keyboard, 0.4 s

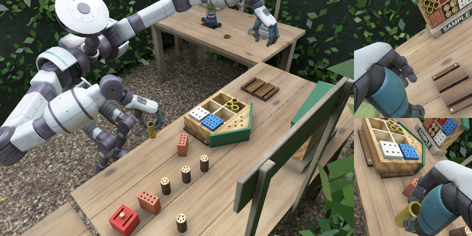R -172 799 833, 0 100 0, 100 0 -4, 27, tips 22 34 153, 30 82 154, 5 81 154. L 409 696 1321, 1 100 0, -68 0 73, 51, tips 21 -23 153, 30 -94 155, 6 -93 154. Camera 940, -5 68 73, 100 7 0

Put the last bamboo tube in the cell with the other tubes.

R> d68 r31 w28 x15 thumb 1 4 -2 index 0 -2 -1 middle -1 -3 -1
